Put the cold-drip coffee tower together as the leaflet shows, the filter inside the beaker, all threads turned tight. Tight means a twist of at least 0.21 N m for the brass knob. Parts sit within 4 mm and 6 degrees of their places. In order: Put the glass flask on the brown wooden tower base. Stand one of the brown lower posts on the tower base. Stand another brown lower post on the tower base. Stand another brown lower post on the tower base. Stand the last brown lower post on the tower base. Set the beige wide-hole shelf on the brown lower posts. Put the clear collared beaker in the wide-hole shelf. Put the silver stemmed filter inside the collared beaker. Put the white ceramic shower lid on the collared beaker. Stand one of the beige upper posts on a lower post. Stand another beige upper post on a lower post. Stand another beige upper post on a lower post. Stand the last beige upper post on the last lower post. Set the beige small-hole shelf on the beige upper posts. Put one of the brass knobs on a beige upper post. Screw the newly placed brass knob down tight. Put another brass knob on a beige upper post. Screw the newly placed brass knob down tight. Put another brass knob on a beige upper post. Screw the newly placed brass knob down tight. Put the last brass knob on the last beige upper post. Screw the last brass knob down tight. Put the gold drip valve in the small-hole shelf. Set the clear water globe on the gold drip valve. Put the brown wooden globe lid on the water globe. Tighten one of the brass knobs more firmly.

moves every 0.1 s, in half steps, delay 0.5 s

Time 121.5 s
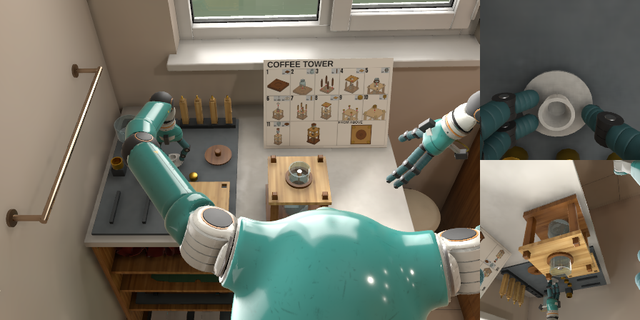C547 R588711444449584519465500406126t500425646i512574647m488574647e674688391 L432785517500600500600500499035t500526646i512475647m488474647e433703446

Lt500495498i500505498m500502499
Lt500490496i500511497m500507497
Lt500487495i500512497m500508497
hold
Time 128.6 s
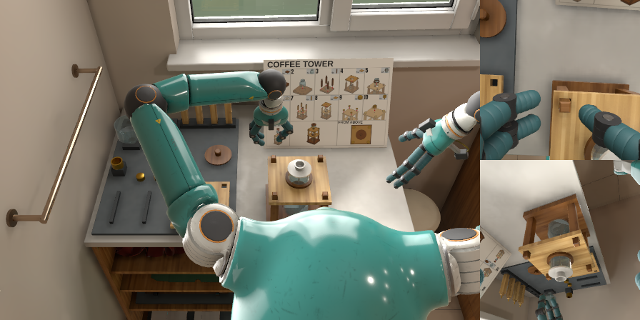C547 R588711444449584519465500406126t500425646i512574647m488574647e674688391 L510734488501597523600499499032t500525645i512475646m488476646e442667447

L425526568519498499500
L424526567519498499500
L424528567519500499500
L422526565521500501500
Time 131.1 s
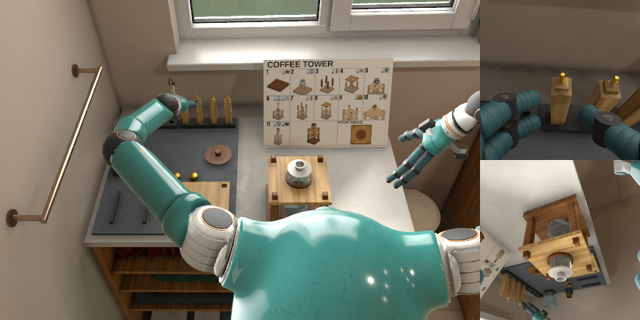C547 R588711444449584519465500406126t500425646i512574647m488574647e674688390 L438759554501564577600500499032t500525645i512475646m488476646e425695440

L499510513
hold
hold
Lt500496500i500504500m500503500
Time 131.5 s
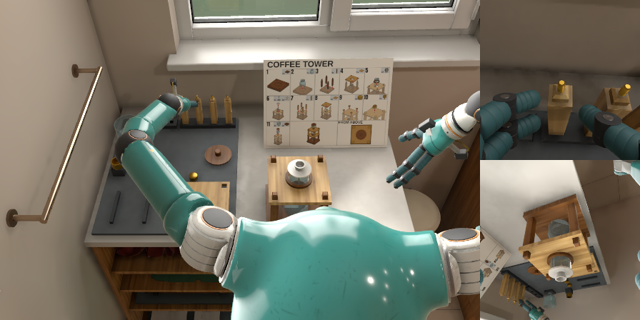C547 R588711444449584519465500406126t500425646i512574647m488574647e674688390 L438764559501564577600500499032t500525645i512475646m488476646e431700445

Lm500504500
Lt500495500i500504500
Lt500496500i500504500m500504500
Lt500496500i500504500m500504500
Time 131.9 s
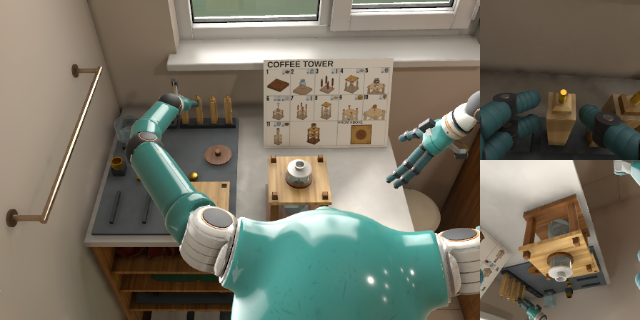C547 R588711444449584519465500406126t500425646i512574647m488574647e674688390 L438766562501564577600500499032t500525645i512475646m488476646e434704447

Lt500496500i500504500m500504500
Lt500501500i500505500m500504500
Lt500494498i500504499m500504499
Lt500481492i500513495m500513495
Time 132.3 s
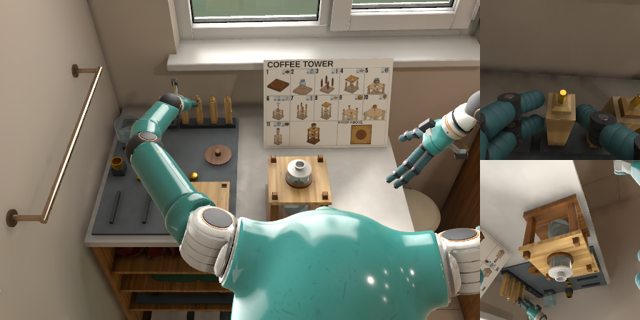C547 R588711444449584519465500406126t500425646i512574647m488574647e674688390 L438766562501564577600500499024t500520645i512479646m488479646e435704447

Lt500470484i500520491m500520491
Lt500468482i500524489m500524489
Li500525488m500525488
hold
hold
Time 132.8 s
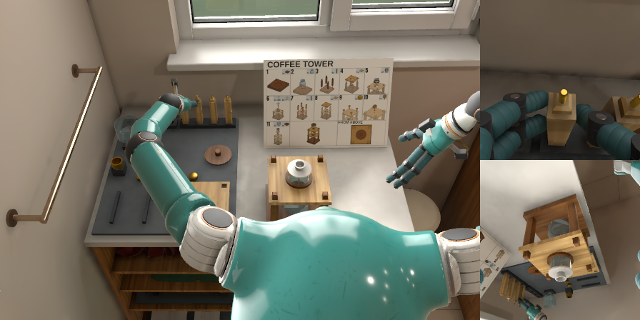C547 R588711444449584519465500406126t500425646i512574647m488574647e674688390 L438766562501564577600500499019t500519646i512483647m488483647e435704447

L501480498m500525489
L501460498
L501450498500502500500
L503456495499504502500
L509460484501512503500
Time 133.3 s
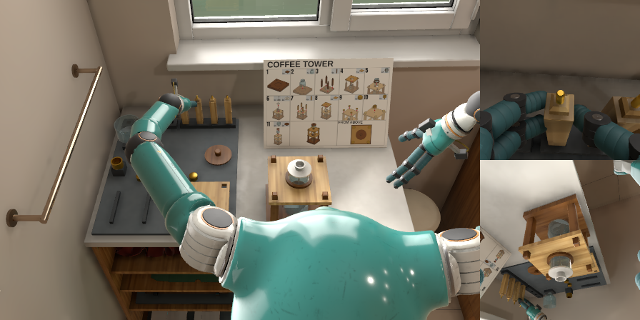C547 R588711444449584519465500406126t500425646i512574647m488574647e674688390 L438766562501564577600500499015t500516644i512483646m488483646e435704447

L518468469500520504500
L533472452500524504500e458462468
L547472440500528504500
L558474430500530504500
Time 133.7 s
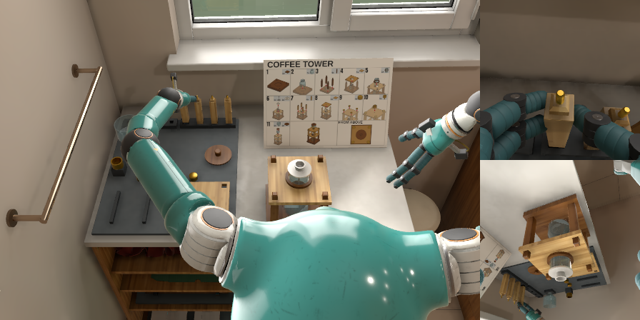C547 R588711444449584519465500406126t500425646i512574647m488574647e674688390 L438759562501564577600500498015t500516644i512483646m488483646e433699446

L567472426500532504500
L573474427498532503500
L577474429498534503500
L581474437499534502500
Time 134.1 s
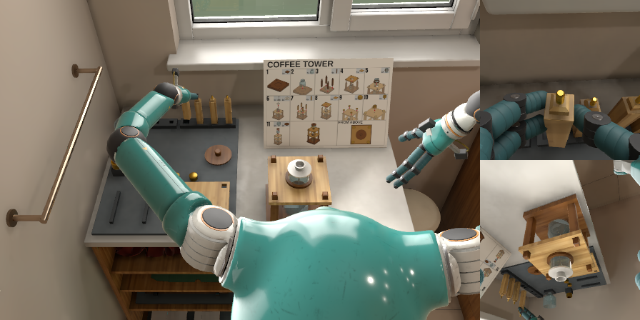C547 R588711444449584519465500406126t500425646i512574647m488574647e674688390 L443752556509564576599503486015t500516644i512483646m488483646e426693441

L584476440497534501500
L586474444497536501500e500484496
L589472448497538501500
L590472453497538501500
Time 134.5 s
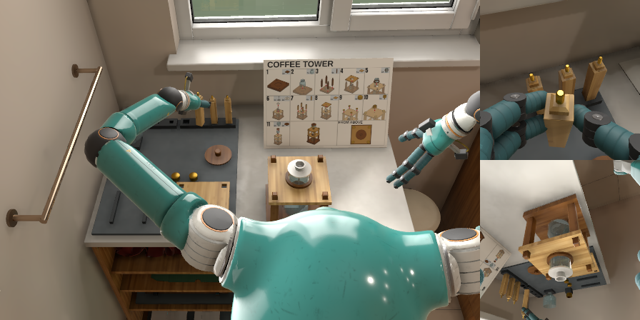C547 R588711444449584519465500406126t500425646i512574647m488574647e674688390 L457746541524565572593506464015t500516644i512483646m488483646e418686432

L591478456496538500500
L591474456497538498500
L591474456497538498500
L589474455498536496500
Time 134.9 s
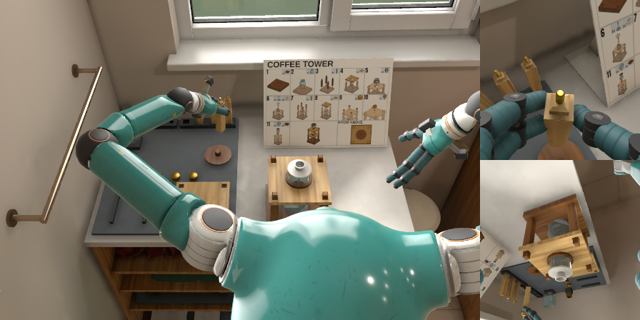C547 R588711444449584519465500406126t500425646i512574647m488574647e674688390 L476740528540566563581507441015t500516644i512483646m488483646e416682429

L590474453498536496500e526502527
L587476451498536496500
L586476449498534496500
L587476447499534495500
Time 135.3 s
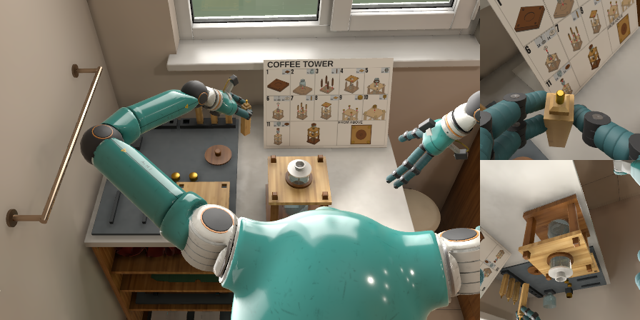C547 R588711444449584519465500406126t500425646i512574647m488574647e674688390 L496734518556567548561505421015t500516644i512483646m488483646e418682432

L585476446499534495500
L584480447499532495500
L578480453499528495500e542504532
L564484466500524496500e538502527
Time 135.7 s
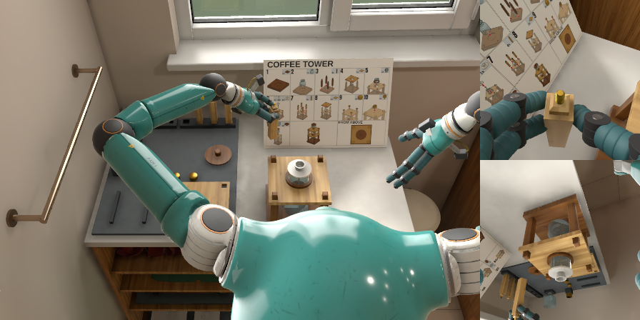C547 R588711444449584519465500406126t500425646i512574647m488574647e674688390 L516729507568567530538503407015t500516644i512483646m488483646e423683438

L546488476500518496500
L523492488
L506498497
hold
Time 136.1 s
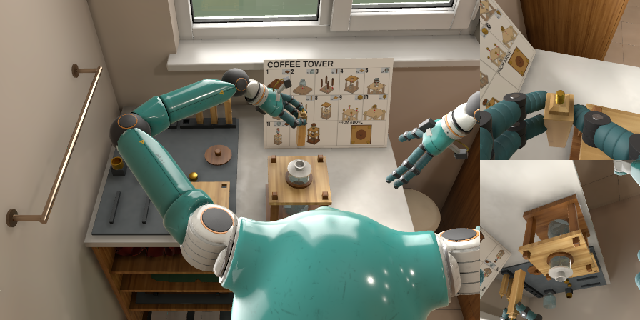C547 R588711444449584519465500406126t500425646i512574647m488574647e674688390 L535724496576564511513501401015t500516644i512483646m488483646e431686445

hold
hold
hold
L499506486499496502500
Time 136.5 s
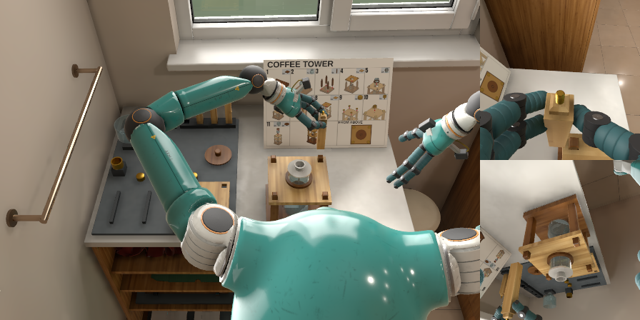C547 R588711444449584519465500406126t500425646i512574647m488574647e674688391 L546721490578562501501501400015t500516644i512483646m488483646e438686449

L498510471499494502500
L499512469501494503500
L500514477501494503500t500470484m500525488
L499516486
L499514495500498500500
L500510500
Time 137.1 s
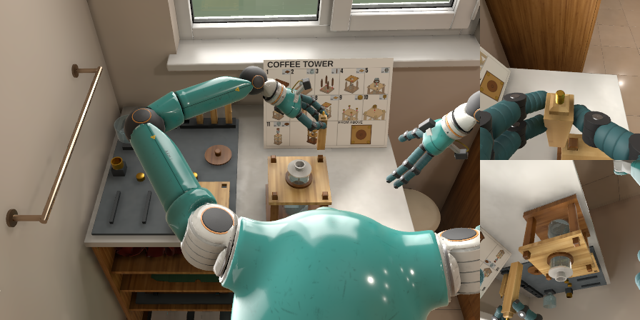C547 R588711444449584519465500406126t500425646i512574647m488574647e674688391 L546722489578562502502500400015t500516644i512483646m488483646e437686449

hold
hold
hold
L499508502
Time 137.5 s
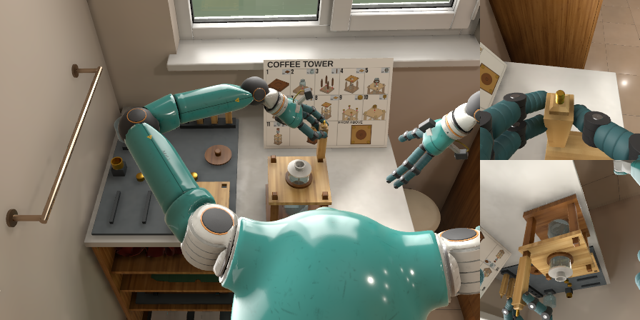C547 R588711444449584519465500406126t500425646i512574647m488574647e674688391 L546725484577563505506501400015t500516644i512483646m488483646e435684447

L499514502500498500500
L500516500500496500500
L500514500
L498510499
hold
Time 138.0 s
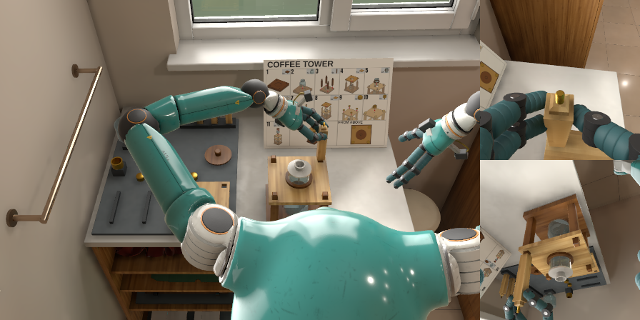C547 R588711444449584519465500406126t500425646i512574647m488574647e674688391 L546726484577563505506501400015t500516644i512483646m488483646e435685447

hold
hold
L499504502t500484494i500514495m500513495
L499502502t500499500i500501500m500501500
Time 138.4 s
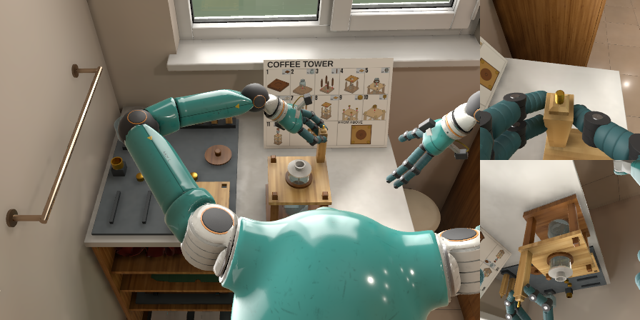C547 R588711444449584519465500406126t500425646i512574647m488574647e674688391 L546729484577563506508501400015t500516644i512483646m488483646e435686447

L500500500t500501500i500499500m500499500
Lt500502500i500497500m500497500
Lt500503500i500497500m500497500
Lt500506500i500494500m500494500
L500500500t500507500
Lt500505500i500496500
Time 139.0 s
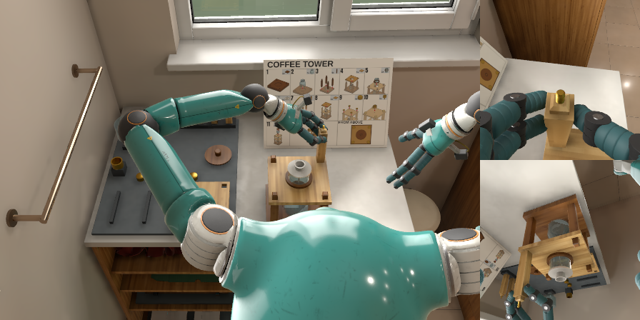C547 R588711444449584519465500406126t500425646i512574647m488574647e674688391 L546729484577563506508501400017t500517645i512483647m488483646e434686447

hold
L491492499
L475480499
L466474499500496500500
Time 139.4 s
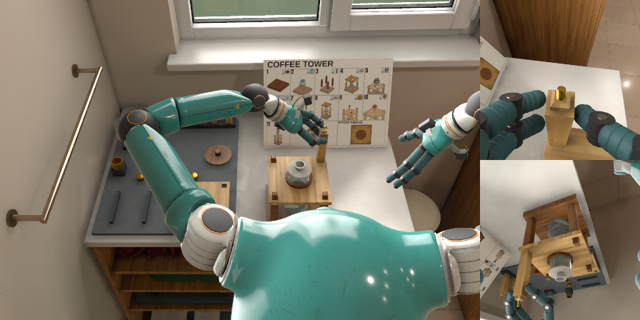C547 R588711444449584519465500406126t500425646i512574647m488574647e674688391 L546729484577563506508501400025t500521645i512479647m488479646e434686447

L467478501500490500500
L466488510497484501500e476476477
L463500520497480501500i500501500
L453510533497474501500t500499500m500501500
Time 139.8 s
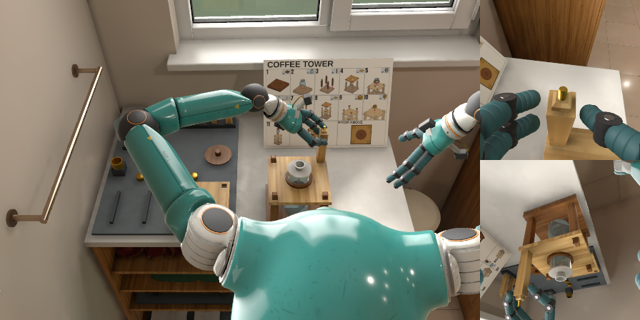C547 R588711444449584519465500406126t500425646i512574647m488574647e674688391 L545728484577563506508501400033t500526645i512475647m488475646e434685447

L440520546497470501500
L429524558499468502500
L426528563499466502500
L426530566499466502500
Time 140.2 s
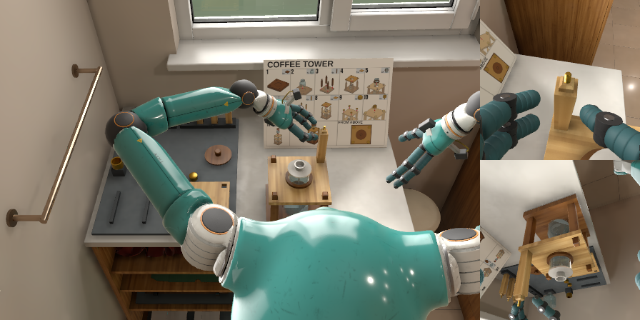C547 R588711444449584519465500406126t500425646i512574647m488574647e674688390 L538724485576564512515500401033t500526645i512475647m488475646e428682442

L428532567499468502500
L428532567499468502500e492498490
L426532566499466502500e495496492
L426528566500464500500e496498495
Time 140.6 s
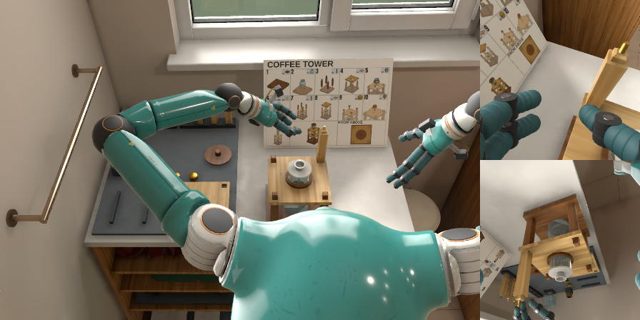C547 R588711444449584519465500406126t500425646i512574647m488574647e674688390 L525727494572564526536499407032t500525645i512476647m488476646e423680436

L426530563500464500500
L424532562501464503500
L422526561501464503500
L422526558502464501500
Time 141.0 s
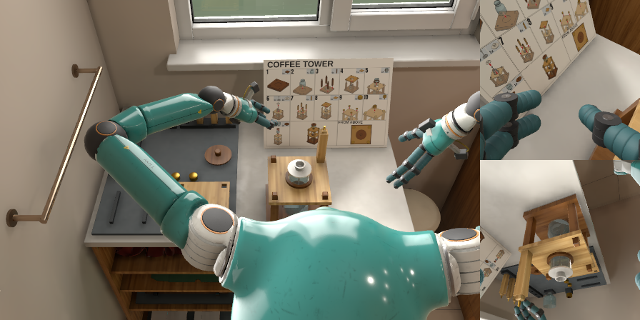C547 R588711444449584519465500406126t500425646i512574647m488574647e674688390 L509734509563566542557498418032t500525645i512476647m488476646e419681433

L418528556502464501500
L418530556502466501500
L420530557502466501500
L420532557502464501500
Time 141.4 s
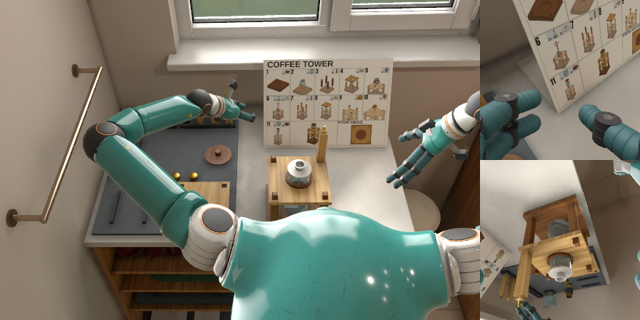C547 R588711444449584519465500406126t500425646i512574647m488574647e674688390 L492741522549566557577499436031t500525645i512476647m488476646e419681433

L423532557502464501500e517522522
L434534554502466501500
L450530549503468499500
L465526540501472498500
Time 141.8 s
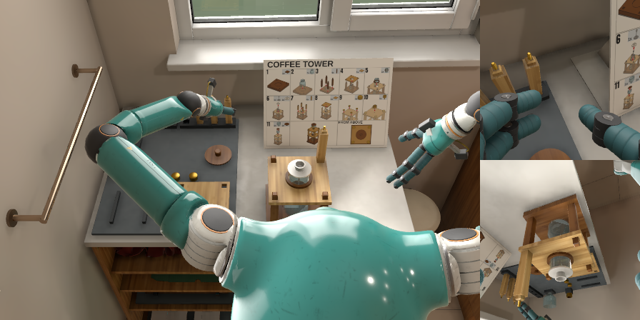C547 R588711444449584519465500406126t500425646i512574647m488574647e674688390 L473747535532566568591500458031t500525645i512476647m488476646e419684434

L481520528502480501500
L493512517502488501500
hold
L500500500500498500500
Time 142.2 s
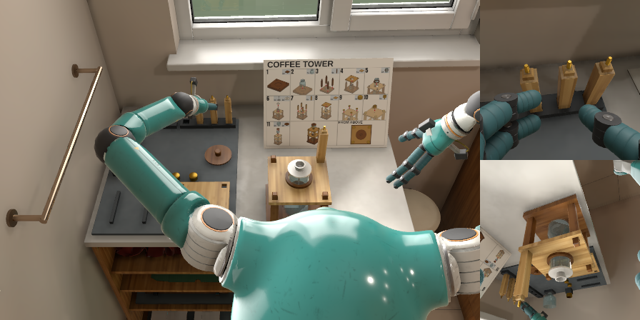C547 R588711444449584519465500406126t500425646i512574647m488574647e674688391 L456754547513565575599500483031t500525645i512476647m488476646e423690438

hold
hold
L502506508
L502516520
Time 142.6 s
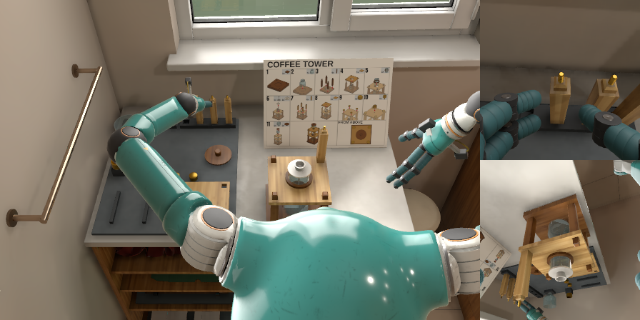C547 R588711444449584519465500406126t500425646i512574647m488574647e674688391 L451759553501564577600500498031t500525645i512476647m488476646e427695442

L503524527
L502526529500502500500
L502524529
L502520524
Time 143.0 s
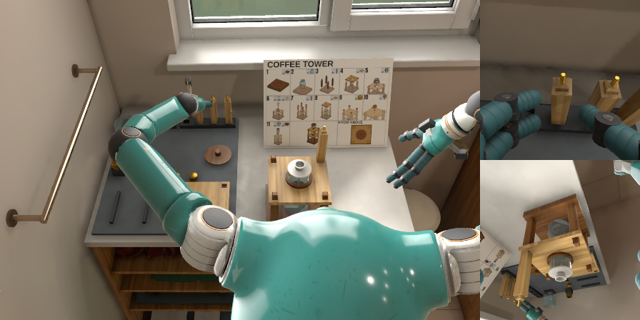C547 R588711444449584519465500406126t500425646i512574647m488574647e674688391 L451759553500564577600500499031t500525645i512476647m488476646e427695442

L501512514
L499506506
hold
Li500501500
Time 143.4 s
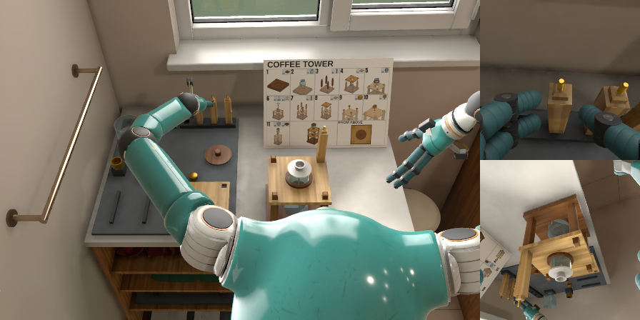C547 R588711444449584519465500406126t500425646i512574647m488574647e674688391 L451763558501565576600500499031t500525645i512476647m488476646e432699446

Lt500495500i500505500m500505500
hold
Li500505500
Lt500495500i500505500m500505500
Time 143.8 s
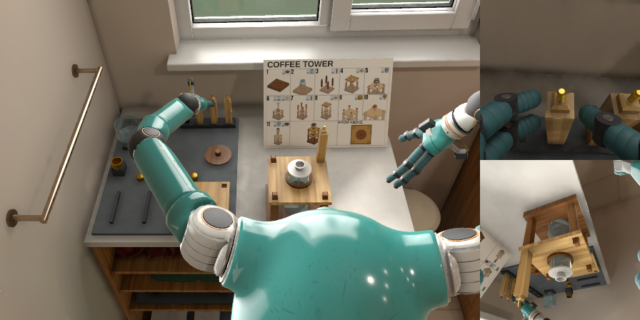C547 R588711444449584519465500406126t500425646i512574647m488574647e674688391 L451766562501564576600500498031t500525645i512476647m488476646e436702449

Li500505500m500505500
Lt500498500i500506500
Lt500493498i500506498m500505499
Lt500480491i500514493m500514494
